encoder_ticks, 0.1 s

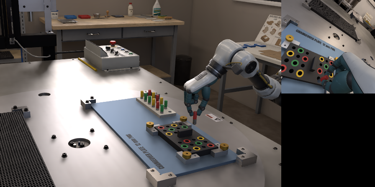R joints 32 12 93 -6 -91 25, 563 -357 97, 0 0 -100, 86 -51 0, 1, tips 15 35 124, 16 58 125, 7 44 66, -10 41 59, -21 40 54. Torso joints 406. Base. Camera 1425 316 533, -64 -70 -33, -75 67 4
2412,2187,3106,1982,1009,2336,1,15,35,124,16,58,125,7,44,66,-10,41,59,-21,40,54,406,0,0,2048

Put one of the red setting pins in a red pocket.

2451,2079,3052,1874,1025,2332,0,16,39,123,17,54,124,7,44,67,-11,42,59,-21,40,53,406,0,0,2048
